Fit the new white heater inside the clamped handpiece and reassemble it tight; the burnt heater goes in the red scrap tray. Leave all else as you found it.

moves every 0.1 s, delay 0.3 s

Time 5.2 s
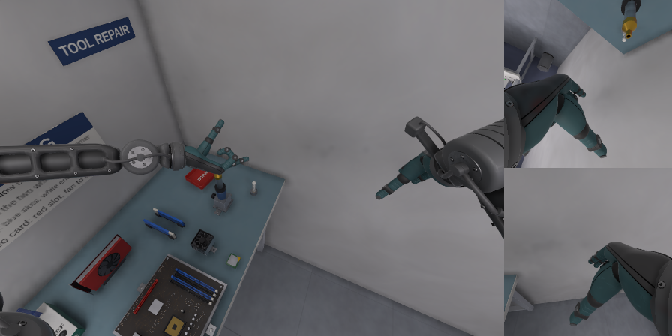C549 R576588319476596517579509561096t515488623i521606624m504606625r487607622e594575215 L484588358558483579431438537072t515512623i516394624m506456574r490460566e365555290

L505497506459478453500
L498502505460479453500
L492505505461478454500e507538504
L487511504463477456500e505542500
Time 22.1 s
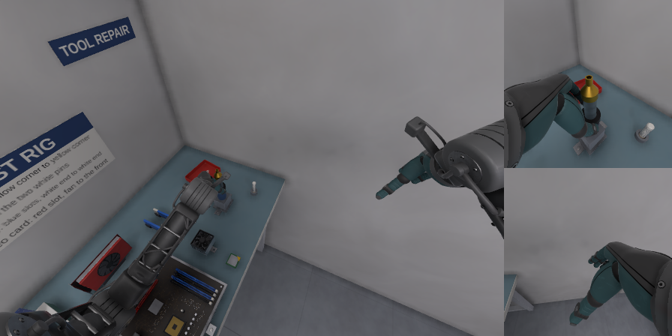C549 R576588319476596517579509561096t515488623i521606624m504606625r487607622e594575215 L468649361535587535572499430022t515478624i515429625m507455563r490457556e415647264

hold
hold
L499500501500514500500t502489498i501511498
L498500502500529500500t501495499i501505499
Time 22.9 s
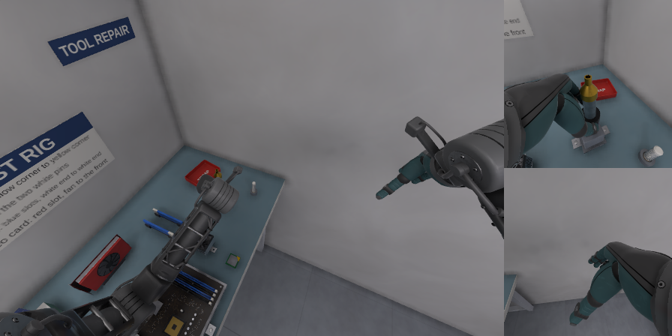C549 R576588319476596517579509561096t515488623i521606624m504606625r487607622e594575215 L469649361527587541583500444022t516478625i515428625m507455563r490457556e420647266

L499500504500549499500t500506500m500502507r500501505
L499500504500547499500t500503500i500497500m500502507r500501506
L499499505500546499500m500501507r500501506
L501500506499547499500r500501505e491472537
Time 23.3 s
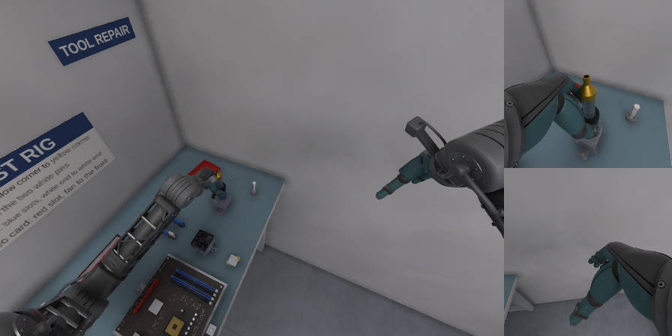C549 R576588319476596517579509561096t515488623i521606624m504606625r487607622e594575215 L469650361548587506514499401031t515485625i515422626m507455565r490458558e389635269

L502500506499549499500m500500503e510479541
L503499504500550499500t500494500i500505500m500500502r500500502e522480546
L503499504500549499500t500495500
L502500503500548499500t500495500i500505500
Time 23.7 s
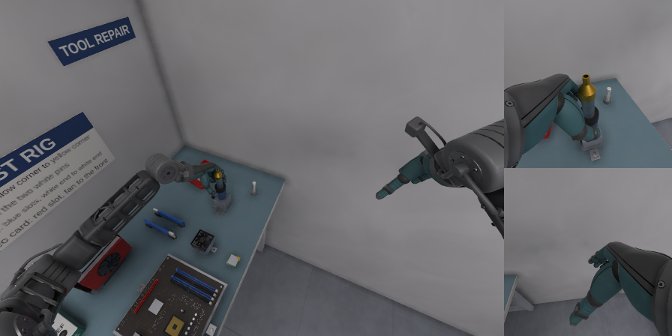C549 R576588319476596517579509561096t515488623i521606624m504606625r487607622e594575215 L468649362543587477455498411033t515486625i515420626m507457572r490459564e383625280

L503500502500548499500t500496500i500506500e556486542
L504500502500548500500t500496500e566484538
L505499500500546500500t500496500i500501500e564477533
L503498499500540500500t500495500
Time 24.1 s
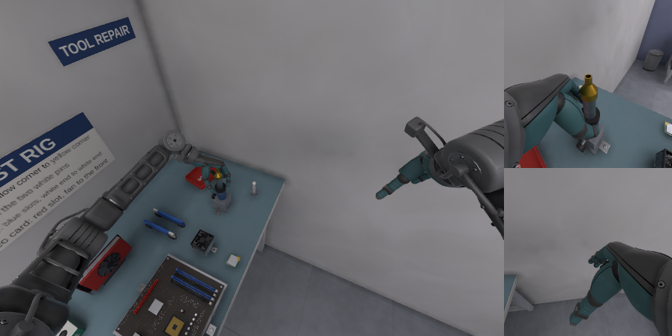C549 R576588319476596517579508561096t515488623i521606624m504606625r487607622e594575215 L468649362518586453407499463026t515482625i515425626m507457574r490459566e396617299

L500499500500523500500t500495499i501506499
L499500501501495501500t500491498i501511498m500500497r500500497
L497501500501471501500t500487497i501516497e461521483
L495501499500457501500i501513497m500500497r500500497
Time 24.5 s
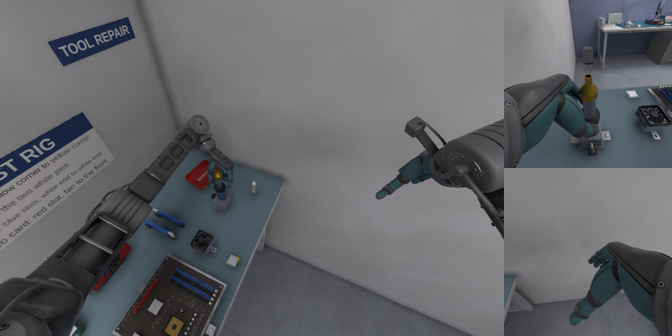C549 R576588319477596517579508561096t515488623i521606624m504606625r487607622e594575215 L469649362487586451404501528023t516479625i515427626m507457574r490459566e422609313

L495501499500452500500t501486497i501513497m500500497r500500497
L495500498500450500500m500500497
L496500497500449500500m500500497r500500497e455528450
L496500497500448500500m500500497r500500497e468529446
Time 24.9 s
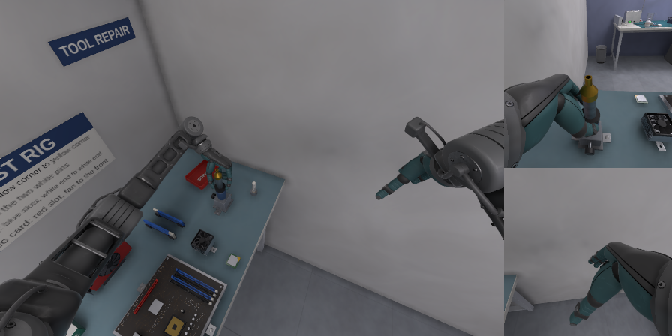C549 R576588319476596517579509561096t515488623i521606624m504606625r487607622e594576215 L469649362505586450401499489020t515478624i515429625m507457571r490459563e404617303

L497501496500447500500e476525447
L498501496500448500500t503487497i502514497m500500497r500499497e485522452
L498500495501449500500e500524457
L499500495501450500500e516528463
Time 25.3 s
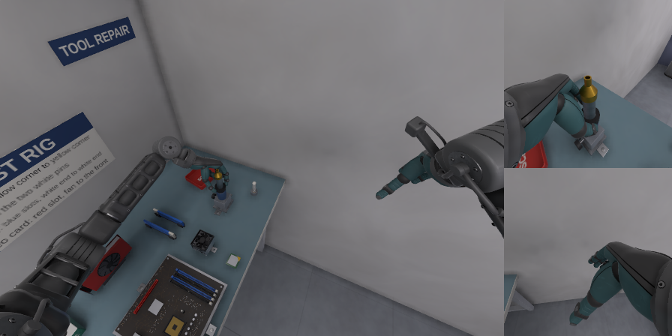C549 R576588319476596517579509561096t515488623i521606624m504606625r487607622e594575215 L468649362537587466434499424020t514478624i515429625m507457567r490459559e389628282

L500500495500451499500m500499498r500499499
L501500496500451499500
L501500496500450500500
L502499496500447501500
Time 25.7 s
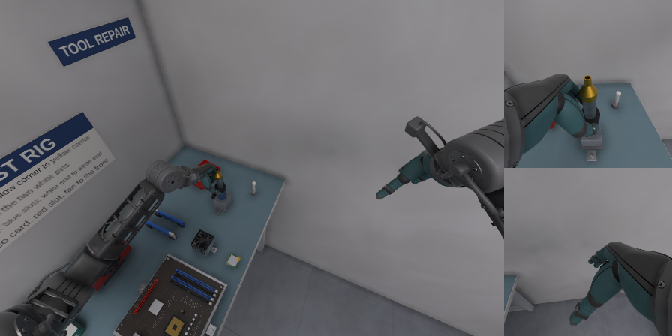C549 R576588319476596517579509561096t515488623i521606624m504606625r487607622e594575215 L468649361550587500502499400020t515477624i515428625m507457565r490458557e394639266

L503499496500447501500e564512504
L504499497500454501500e551503513
L503499498500468501500t501490498i501509498e534499514
L500499499500496501500t500497500i500503500
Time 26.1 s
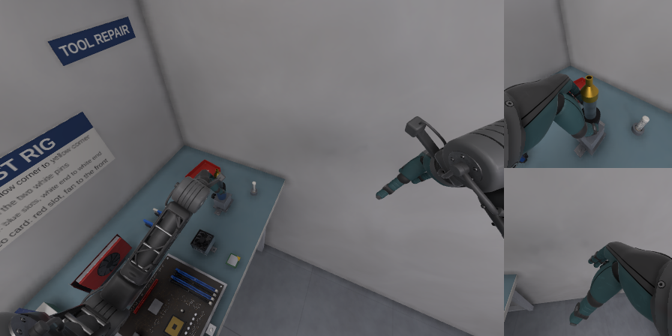C549 R576588319476596517579509561096t515488623i521606624m504606625r487607622e594575215 L468649361540587530562499421021t516478624i515429625m507456563r490457556e412647262

L498500501500522500500t500501500i500499500
L495500503500541500500t500504500i500498500e447495492
L496500504500550500500t500506500i500495500m500500501e435488496
L498499504500552500500t500507500i500493500m500501505r500502505e437481502
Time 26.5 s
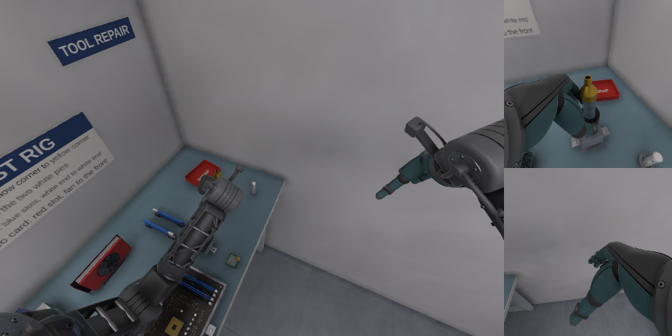C549 R576588319477596517579508561096t515488623i521606624m504606625r487607622e594575215 L469649361523587544588500453021t515478624i515428625m507456563r490457556e425647266

L499499503500551499500t500505500i500495500m500501507r500501505e444475509
L500499504500549499500t500502500m500501507r500501505
L500499504500548499500m499500506r500501505
L500499505500547499500r500501505e474468532
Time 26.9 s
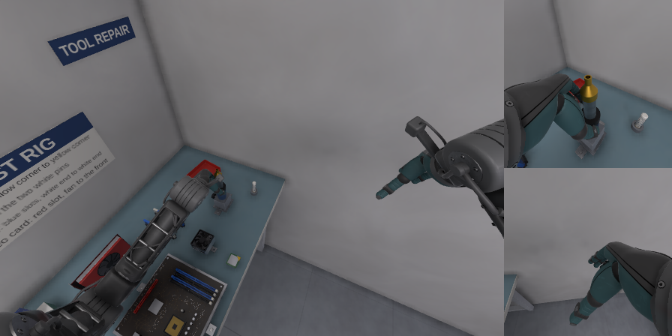C549 R576588319476596517579509561096t515488623i521606624m504606625r487607622e594575215 L468649361545587519541499409029t515484624i515423626m507456565r490458557e401643265

L500499505500548499500e491472537
L502499505500549499500e508477543
L503499505500550499500t500495500i500505500m500500501e522480546
L503499504500549499500e534482548
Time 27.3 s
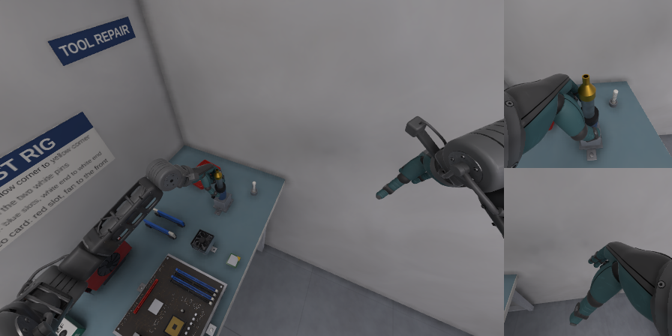C549 R576588319476596517579509561096t515488623i521606624m504606625r487607622e594575215 L468649361547587485471499404032t515486624i515421626m506457573r490460564e385630275

L503499503500548499500t500495500i500506500e543482547
L504500502500549500500t500496500i500506500
L504500502500550500500t500496500i500506500
L504499502500546500500t500496500i500506500
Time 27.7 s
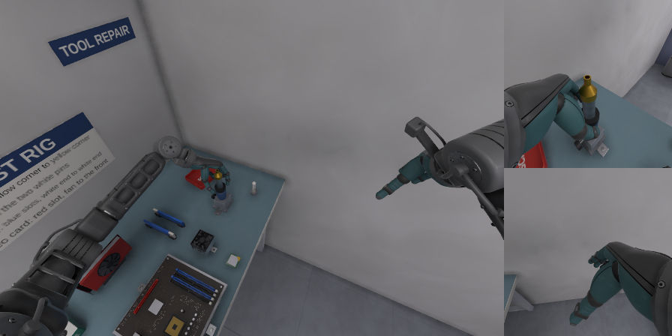C549 R576588319476596517579508561096t515488623i521606624m504606625r487607622e594575215 L468649362526586457415499448028t515483624i515424626m506457574r490460566e393621294

L503499500500539500500t500499500i501503500
Lt500495499i501507498m500499499r500500499e522481514
L498500500500493500500t500490498i501512497m500500497r500500497
L495500500501470501500t500486497i501513497
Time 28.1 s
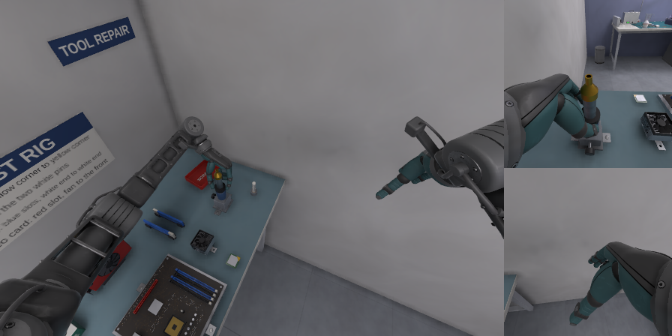C549 R576588319477596517579508561096t515488623i521606624m504606625r487607622e594575215 L469649362489586450403500523022t515480625i515428626m506457574r490460566e421608314

L495500500500457501500m500500497r500500497e444527469
L495500500500452500500t502488498m500500497r500500497e441526462
L495500499500451500500m500500497
L495499497500450500500m500500497r500500497
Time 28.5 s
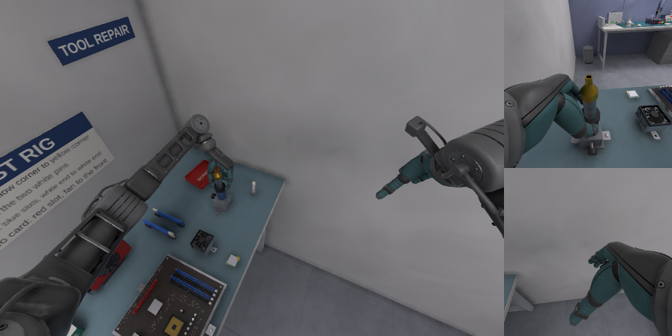C549 R576588319476596517579509561096t515488623i521606624m504606625r487607622e594575215 L469649362492586450401500515021t515478624i515429625m506457572r490460564e414609311

L497499496500451499500e463523450
L497499496501451499500m500500497r500499497e479529449
L497500496501450500500e485525452
L498499495500451500500m500500497r500499498e494522459
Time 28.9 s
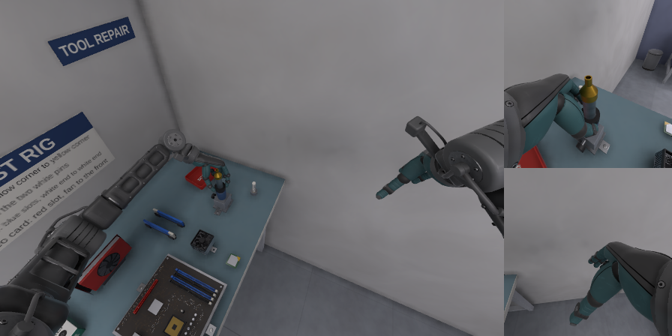C549 R576588319476596517579509561096t515488623i521606624m504606625r487607622e594575215 L468649362525586457415498447021t515478624i515429625m506457568r490460560e390618295

L499499495500452499500e508526465
L500499495501452499500t503489498m500499498r500499499e523530470
L500499495501451500500
L501499495501450500500
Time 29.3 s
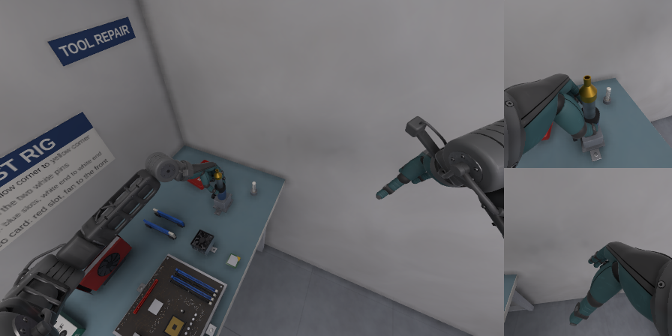C549 R576588319476596517579509561096t515488623i521606624m504606625r487607622e594575215 L468649362547587483469498405020t514478624i515429625m506457565r490459557e384628276

L501499495501447500500
L502499496501444499500e566520502
L503498496501449499500e562511509
L503498497501459500500e552503511
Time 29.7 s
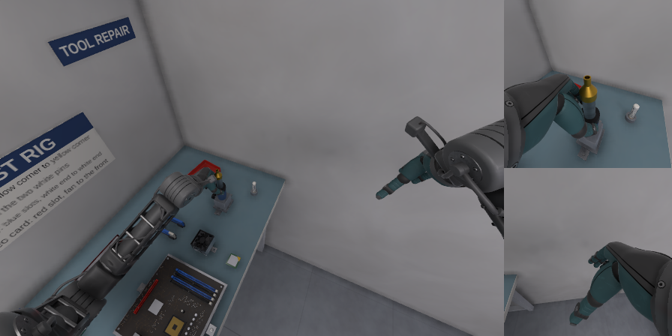C549 R576588319476596517579509561096t515488623i521606624m504606625r487607622e594575215 L468649361544587522547499412021t515478624i515429626m506456563r490458557e405644265

L502498498500475500500
L500498499500490500500
L499499499
hold
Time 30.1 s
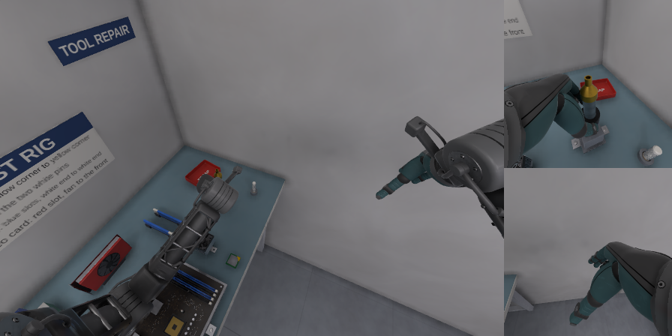C549 R576588319476596517579509561096t515488623i521606624m504606625r487607622e594575215 L469649361523587544589500454021t515478624i515428626m506456563r490458557e423647268

Lt501491498i501512497m500499500r500499499
L498499500501510499500t501496499i501505499
L497499501501524499500t500501500i500499500m500501500r500501500
L495499502500539499500t500503500i500498500m500501500r500501501e447496490
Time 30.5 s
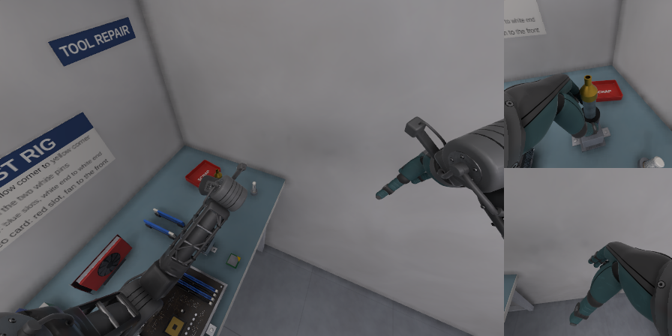C549 R576588319476596517579509561096t515488623i521606624m504606625r487607622e594575215 L469649361519587545592500462021t515477624i515428626m506456563r490458557e427646269

L495499504500551500500t499505500i500496500e434488493
L496499505500554500500t499508500i500494500m500500504r500501504e434480498
L498498504500551499500m500500506r500501505e441473506
L499498504500549499500t500504500i500498500m500501507r500502506
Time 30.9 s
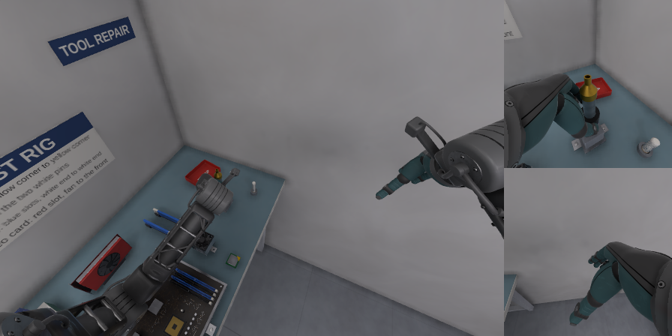C549 R576588319476596517579509561096t515488623i521606624m504606625r487607622e594575215 L469649361533587536575499434023t516479624i515425626m506456563r490458556e414646266

L499498505500547499500m500500506r500501505
L499498505500546498500m500500505r500500504
L500499505500546498500r500500503e488471533
L500499505500547499500m500500502e506479538
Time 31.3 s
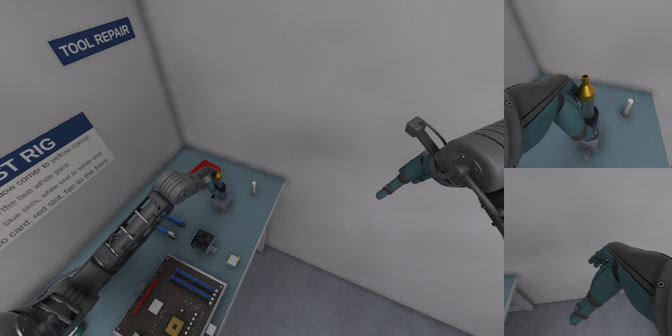C549 R576588319476596517579509561096t515488623i521606624m504606625r487607622e594575215 L469649361549587498499498400033t515486624i515420626m506457570r490460562e385631272

L501499505500548499500t500495500i500505500e521484542
L502498505500548499500e532486545
L503499504500548499500t500495500i500506500e543485546
L504500502500549499500t500496500i500506500e554485544
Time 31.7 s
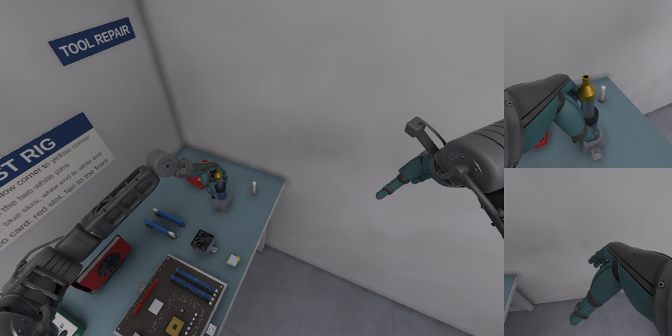C549 R576588319476596517579509561096t515488623i521606624m504606625r487607622e594575215 L468649362540587470443498418033t515486624i515420626m506457574r490460566e384623283

L505500501500550499500t500496500i500506500e561480542
L505499501500548500500i500502499
L502498501501541500500t500499500i501503499
L501498501501528500500t500495499i501507498m500500499r500500499
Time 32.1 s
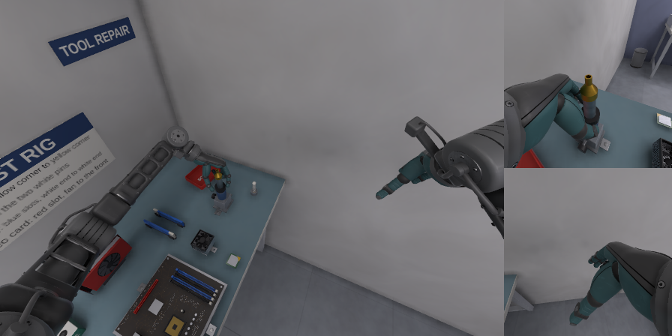C549 R576588319476596517579508561096t515488623i521606624m504606625r487607622e594575215 L468649362512586451403500475025t515481624i515426626m506457574r490460566e401617302

L499500500500501501500t500490498i501513498m500500497r500500497
L497501500500476501500t501488498i502515497
L494501499500460501500t501487498m500500497r500500497
L494501499500452500500m500500497r500500497
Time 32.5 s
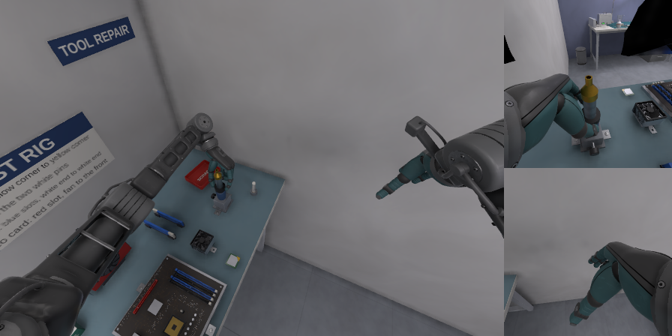C549 R576588319477596517579508561096t515488623i521606624m504606625r487607622e594575215 L469648362484586452406501534022t515480624i515428625m506457573r490460565e421607314

L495500497500449500500m500500497
L496500496500449500500t503488498m500500497r500500497e453528449
L496500496500448500500e466530445
L497501495500447500500m500500497r500499497e473526446
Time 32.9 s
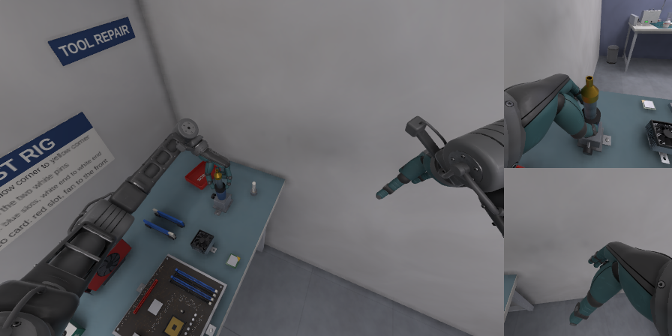C549 R576588319476596517579509561096t515488623i521606624m504606625r487607622e594575215 L468648363512586451403499475021t514479624i516429625m506457569r490460561e399618300

L498500494500447500500e482523450
L498500494501449499500t504488498m500500497r500499498e496524455
L499500494501450499500e512527461
L500500494501450499500
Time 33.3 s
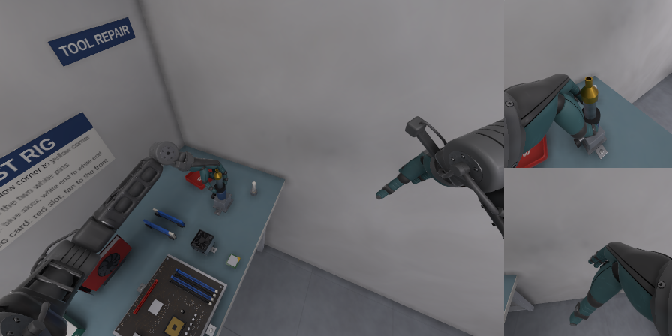C549 R576588319476596517579509561096t515488623i521606624m504606625r487607622e594575215 L468649362541587472446498416021t514478624i516429625m506456566r490459558e387629279

L501499495501450500500i501514497m500499499r500499499
L502499495500450500500
L503499496500448499500
L503499496501446500500e563515503
